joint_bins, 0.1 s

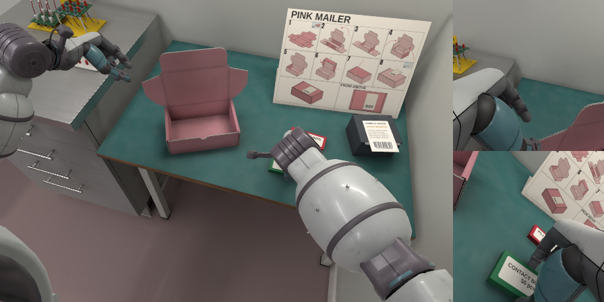R joints 26 67 -40 108 26 -54 51, 589 -459 22, 0 -14 -99, 100 -9 1, 32, tips 21 20 153, 22 91 155, 9 54 84. L joints 29 15 -21 122 14 -80 66, 661 33 227, 23 -58 -78, -93 -37 0, 17, tips 22 -32 153, 23 -84 155, 9 -54 93. Torso joints 550. Base. Camera 103 -372 740, 56 12 -82, 21 -98 0

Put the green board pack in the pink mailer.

131 133 129 132 137 130 119 37 128 128 128 128 128 128 128 128 126 128 128 128 128 128 128 128 35 128 128 128 128 128 128 128 128 128 128 128 128 128
